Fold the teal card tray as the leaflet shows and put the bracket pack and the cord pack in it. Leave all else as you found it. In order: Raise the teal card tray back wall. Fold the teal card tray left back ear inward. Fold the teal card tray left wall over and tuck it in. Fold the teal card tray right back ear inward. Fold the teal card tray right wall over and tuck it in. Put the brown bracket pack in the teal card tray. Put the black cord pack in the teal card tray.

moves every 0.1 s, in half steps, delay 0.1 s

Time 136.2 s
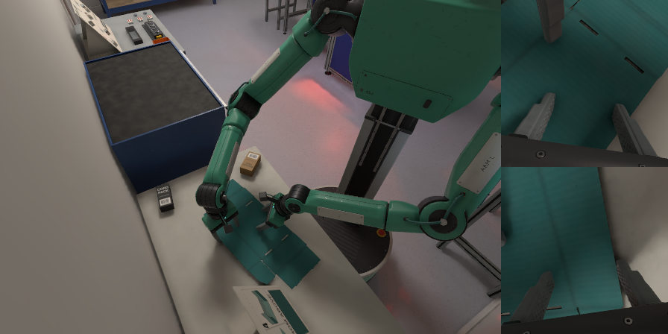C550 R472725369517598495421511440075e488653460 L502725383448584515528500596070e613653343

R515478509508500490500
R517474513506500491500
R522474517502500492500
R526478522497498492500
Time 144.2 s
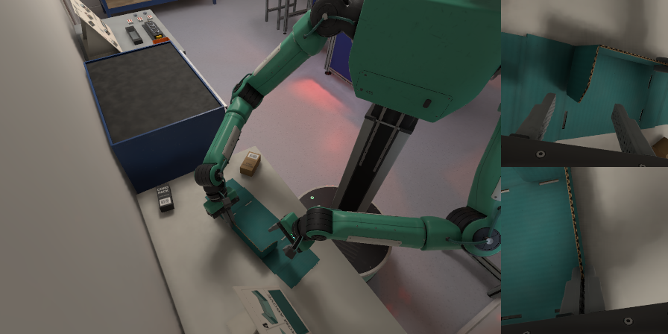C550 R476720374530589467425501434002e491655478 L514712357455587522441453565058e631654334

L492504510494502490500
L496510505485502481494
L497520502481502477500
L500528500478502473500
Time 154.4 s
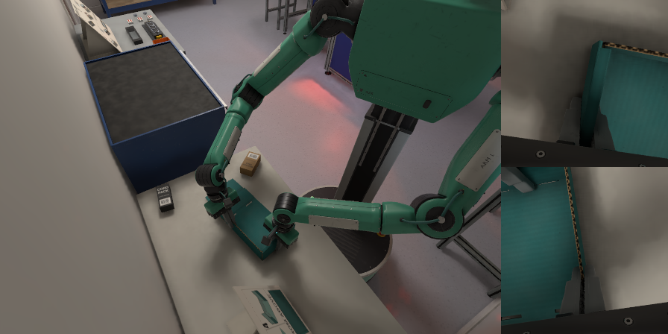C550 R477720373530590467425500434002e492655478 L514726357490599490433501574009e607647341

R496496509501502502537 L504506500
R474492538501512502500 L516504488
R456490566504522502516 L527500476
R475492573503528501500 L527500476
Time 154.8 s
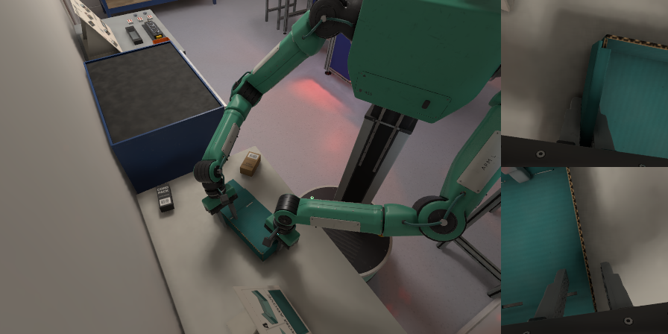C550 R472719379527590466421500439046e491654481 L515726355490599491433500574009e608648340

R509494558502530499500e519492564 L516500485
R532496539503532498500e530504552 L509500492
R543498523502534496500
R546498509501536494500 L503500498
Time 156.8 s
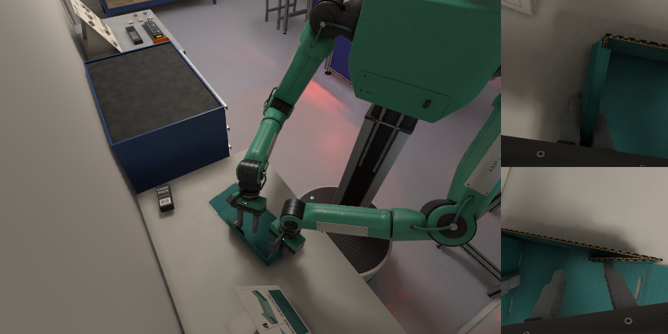C550 R490717369494590456412516544045e523672481 L518726352490599491433500574009e612647337

R513496539501510494500 L503504501
R521496574502520489495 L503506501
R524498594502526489500e548496572
R516500596502526489476e548490572
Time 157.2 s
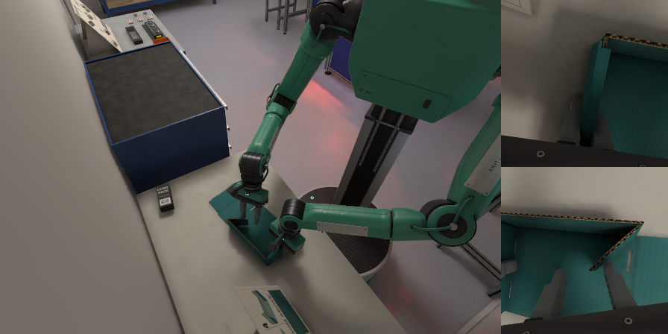C550 R492717379494590458417520553040e526671488 L518726352490599491433500574009e612647337

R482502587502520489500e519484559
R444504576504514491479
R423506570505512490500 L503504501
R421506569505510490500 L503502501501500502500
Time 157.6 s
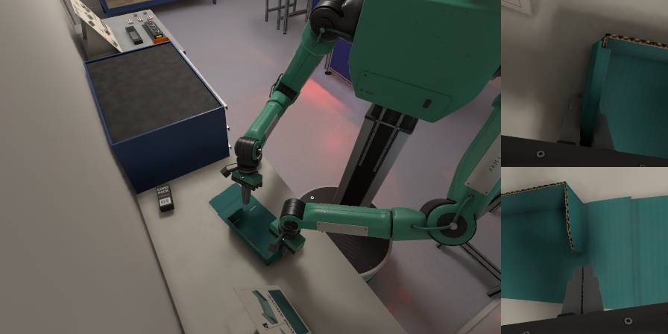C550 R486718398496592460427524564000e531668501 L518726352490599491433500574009e612647337

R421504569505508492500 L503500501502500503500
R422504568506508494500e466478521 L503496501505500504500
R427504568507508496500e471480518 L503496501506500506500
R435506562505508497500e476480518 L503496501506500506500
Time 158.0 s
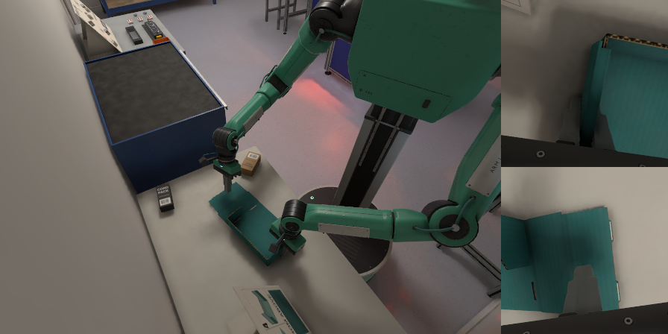C550 R468719412499593464434526570000e523663508 L518726352488599493433497574011e613648336

R466512536503504498500e484490505 L503496501508500509500
R496516505503500498500e494502490 L503496501512500511500
R515500483503498498500 L504498500510500508500
R523478476503500498500 L503498498
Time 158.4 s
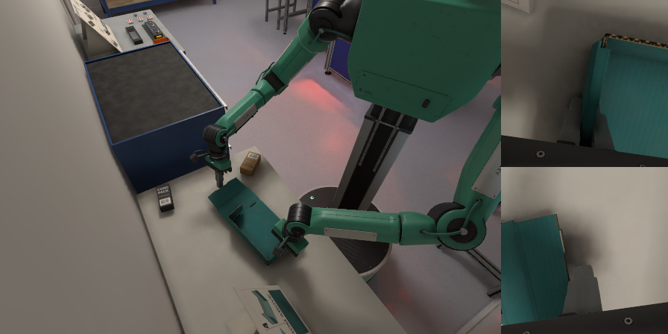C550 R462722418500594466436526572000e520660509 L519726352482598500433488574009e617649335

R526460477500500496500
R526448477494500494512 L499498503498500501500
R532450468489500490500 L497498507496500498500
R541458460487500487530 L496498509495500496500
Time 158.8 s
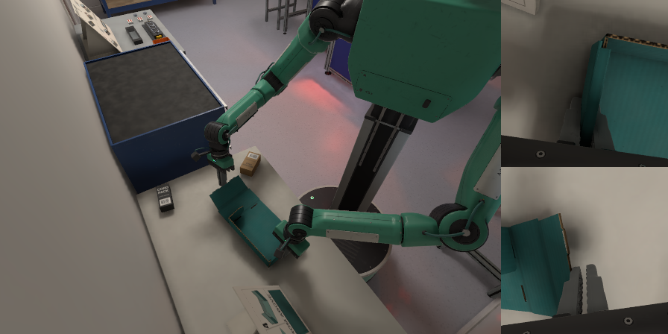C550 R466713413503594465437529572011e519660508 L519726351483598498433490574009e618649334

R542468454484500486500 L497498507495500496500
R544476453485498488528e517520475 L499498506494500494500
R547488451486500490500 L500502504493500493500
R551498446489500490511 L500506504493500493500
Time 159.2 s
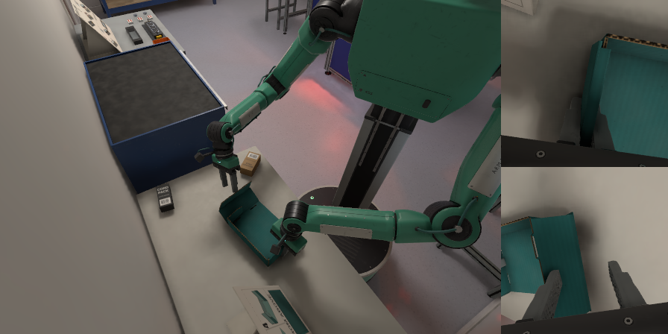C550 R475707404512589456440542568060e521663505 L519726352487599493433497574009e614648336

R551508446494500494500 L502508503
R543518449
R532526454499498498500
R518528460501498497488
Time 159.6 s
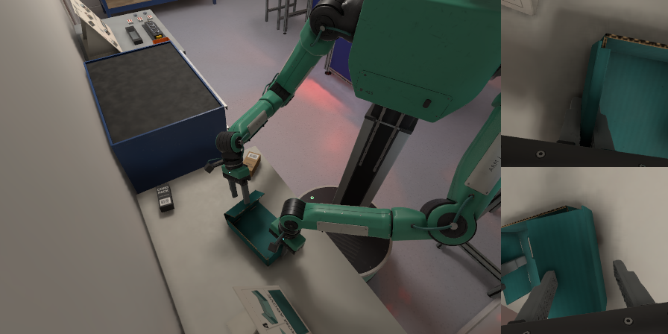C550 R485710392515586452441547566068e525667498 L518726352490599491433500574009e612647337

R512520471503498498500
R512508481504498500473
R510506489511500507500 L504508502500502500500
R506510494520500513492
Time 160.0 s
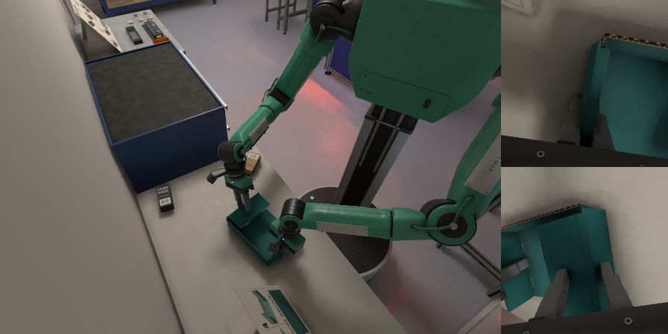C550 R487713387517587455441546566039e524669493 L518726352490599491432500574009e612647337

R505522497525498517500
R505532497528498518500e492508465 L502508503
R505548497530500521500e496510464
R503562498529502524500e486504471
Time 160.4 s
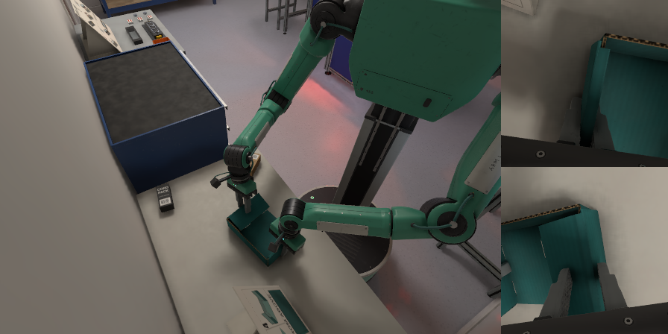C550 R487714387507595471436526572032e521669488 L518726352490599490432500574009e612647337

R504572500529502524500e475496476
R503554498526500522500e469492477
R499524503514500515500e470488490
R498510508503500505490e475488506
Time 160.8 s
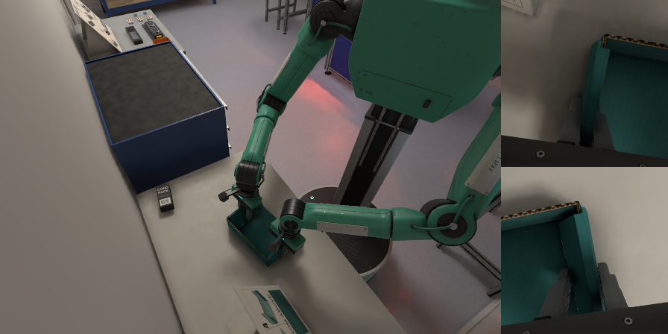C550 R487724387491599491433501575032e516669482 L518726352490599490433500574009e612647337

R496502509498500501490e479488511
R495498510500500500490e480488510
R497496507500500500494e486492504
Re493496500
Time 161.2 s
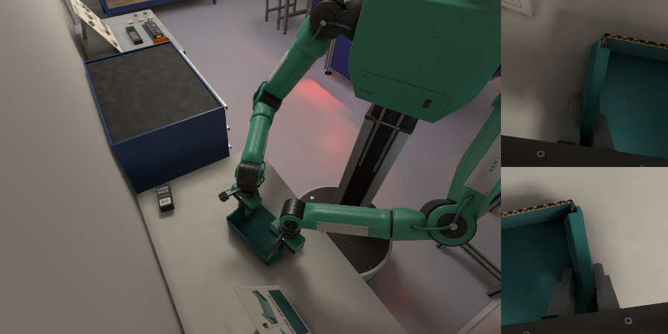C550 R486725388490599491434500575020e511666484 L518726352489599491433500574009e612647337

hold
R502498499501500502491
R502498499501500502491
R503498498500500500493
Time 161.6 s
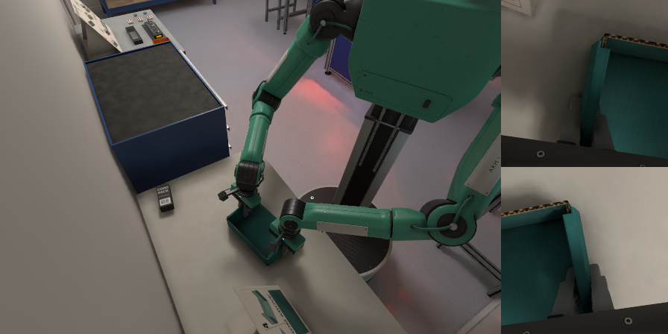C550 R485725389490599491434500575012e510666485 L518726352490599491433500574009e612647337

R505498497500500500494
R505498497500500500495
hold
hold
R507504496500500500506e495498496
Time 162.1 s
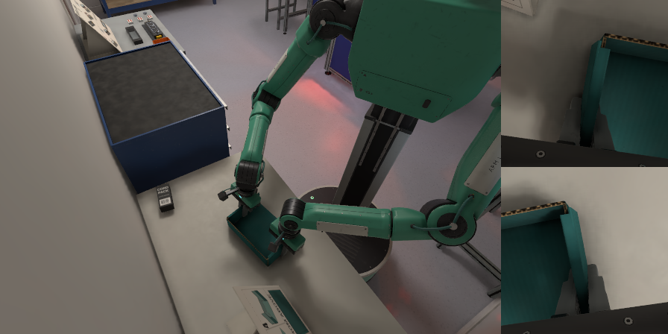C550 R485725389489599491433500575009e510665485 L518726352490599490433500574009e612647337

R507508496e488494496
R507512496e486494497
R507518496e489496498
Re495498496
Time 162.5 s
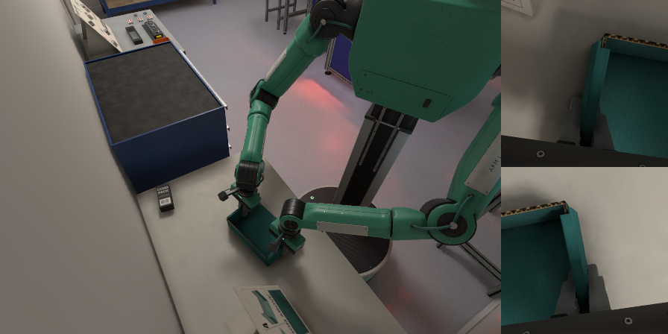C550 R485725389489599491433499574009e507664485 L518726352490599490433500574009e612647337

R507514496499502498500
hold
R507510496499500498506
hold
hold
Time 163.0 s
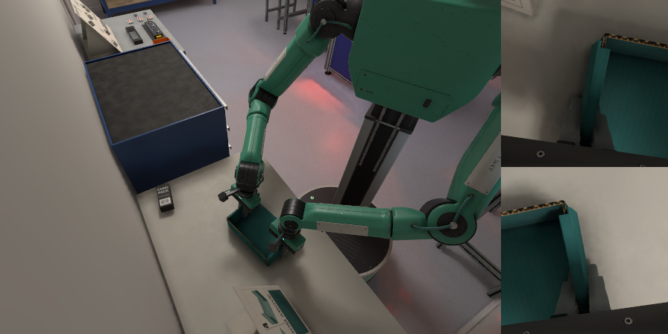C550 R485726389489599491433500575009e506663485 L518726352490599490433500574009e612647337

hold
hold
R504508500
R503510501
R503512501
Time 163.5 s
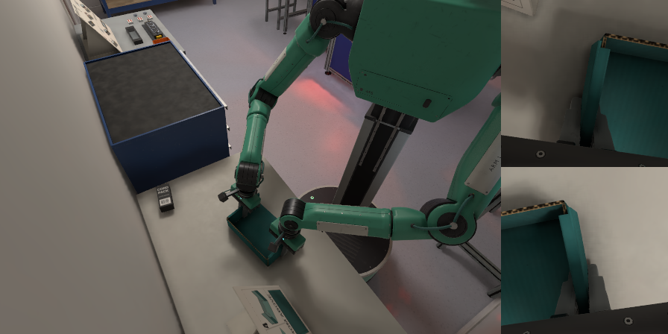C550 R485727389489599491433500574009e506663485 L518726352490599490433500574009e612647337

R503514501
R503514501
hold
hold
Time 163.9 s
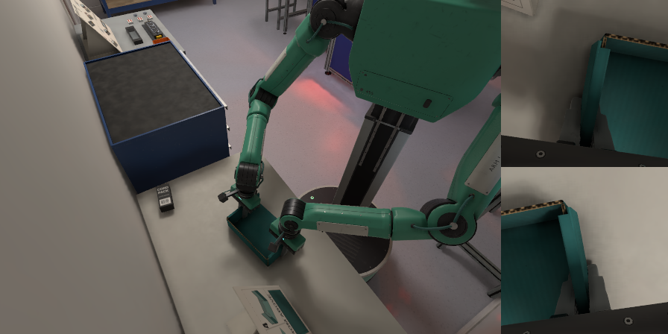C550 R485727389490599490433500574009e506663485 L518726352490599491433500574009e612647337

R503508501500502500490
R504506502
R504504502
R503504501503500501510
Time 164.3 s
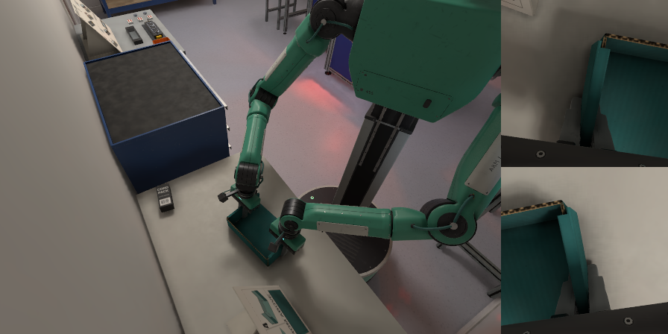C550 R485727389490599490433501575009e506663485 L518726352490599490433500574009e612647337

R503504501503500501504
R504502500500502500503
R503500501
R504498500500500500510
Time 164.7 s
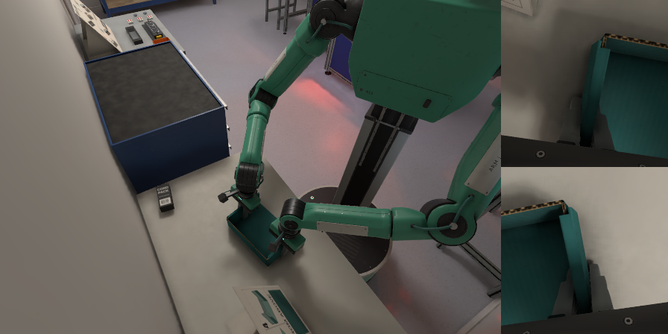C550 R485727389489599491434500575016e506663485 L518726352490599490433500574009e612647337

R503494501
R502490499
hold
hold
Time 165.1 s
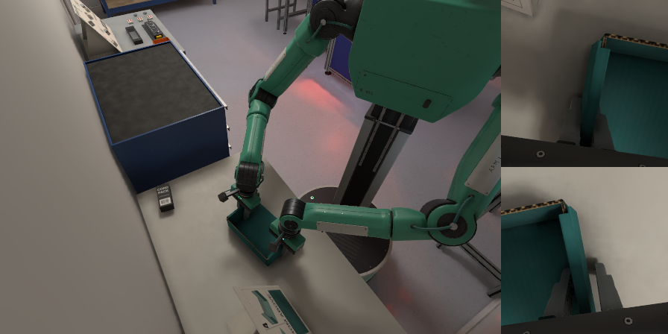C550 R485727389489599491434500575026e506663485 L518726352490599490433500574009e612647337

hold
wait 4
R500492500 L504502502500500500517
R500482500 L504490502
R504458500 L503456501
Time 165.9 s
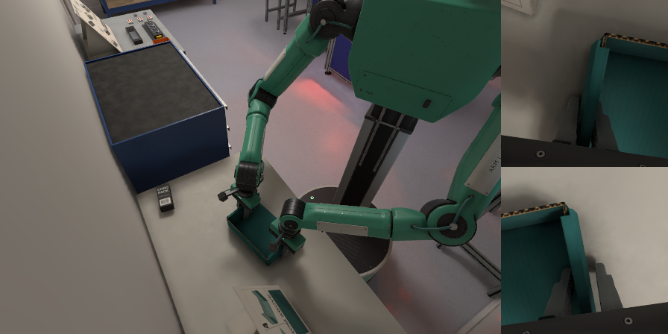C550 R485725389489599491434500575026e506663485 L519726352490599491433500574025e612647337

R506432498 L502422499
R504420500 L502412499
R503426501500500500474 L503422501500500500474
R504454500 L501452502
